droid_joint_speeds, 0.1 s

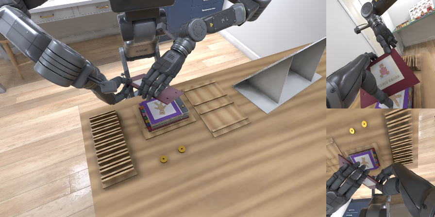R joints 87 40 -92 73 -59 90 -100, 459 -154 179, -62 71 -34, 22 -26 -94, 0, tips 17 39 124, 26 53 125, 8 52 125, -10 43 56, -22 42 51. L joints 71 30 -87 105 37 -32 48, 473 -76 144, 16 -39 -90, -61 68 -41, 96, tips 15 26 115, 21 -120 114, 4 -122 114, -13 -124 110, -29 -119 90. Torso joints 324. Base. Camera 870 -165 556, -59 18 -79, 30 96 0

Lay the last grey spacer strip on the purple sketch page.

[0.00, 0.00, 0.00, 0.00, 0.00, 0.00, 0.00, 0.99, 0.000, 0.000, 0.000, 0.000, 0.000, 0.000, 0.000, 0.000, 0.000, 0.000, 0.000, 0.000, 0.000, 0.000, 0.000, 0.00, 0.00, 0.00, 0.00, 0.00, 0.00, 0.00, 0.00, -0.002, -0.044, 0.035, -0.001, 0.063, 0.047, 0.000, 0.055, 0.043, 0.000, 0.060, 0.040, 0.000, 0.020, 0.020, 0.000, 0.000, 0.000, 0.00]
